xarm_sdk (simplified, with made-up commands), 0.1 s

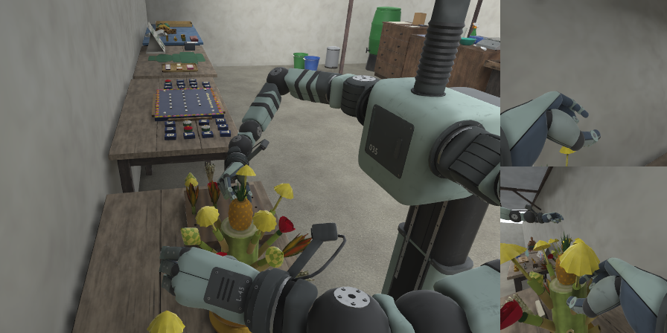R 439 -92 1023, -21 83 -52, 87 40 29, 17, tips 13 19 104, 13 60 105, 6 37 60, -8 34 54. L 610 292 1213, 27 -82 -50, -87 2 -50, 16, tips 13 -19 104, 13 -59 105, 6 -36 62, -9 -33 55. Base. Camera 626 618 1513, -25 -85 -47, -96 26 3
right.set_servo_cartesian([438.8, -92.0, 1022.5, 150.6, -53.5, 138.9])
right.set_gripper_position(176)
right.move_thumb(12.7, 18.9, 104.1)
right.move_index(12.9, 59.5, 105.3)
right.move_middle(5.7, 36.9, 59.9)
right.move_ring(-8.5, 33.5, 53.9)
left.set_servo_cartesian([609.9, 292.4, 1213.2, -135.2, -45.0, -126.3])
left.set_gripper_position(167)
left.move_thumb(12.8, -19.3, 104.2)
left.move_index(13.1, -59.1, 104.9)
left.move_middle(5.5, -36.4, 62.2)
left.move_ring(-8.7, -33.5, 55.5)
base.move(0.0, 0.0, 0.0)

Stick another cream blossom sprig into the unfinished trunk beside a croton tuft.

right.set_servo_cartesian([442.0, -105.1, 1030.6, 150.6, -53.5, 138.9])
right.set_gripper_position(175)
right.move_thumb(13.2, 18.5, 104.0)
right.move_index(13.3, 59.2, 105.3)
right.move_middle(5.7, 36.6, 61.7)
right.move_ring(-8.5, 33.6, 54.3)
left.set_servo_cartesian([609.9, 292.5, 1213.2, -135.3, -45.0, -126.3])
left.set_gripper_position(169)
left.move_thumb(12.9, -19.1, 104.2)
left.move_index(13.0, -59.6, 104.9)
left.move_middle(5.5, -36.5, 62.4)
left.move_ring(-8.7, -33.5, 54.9)
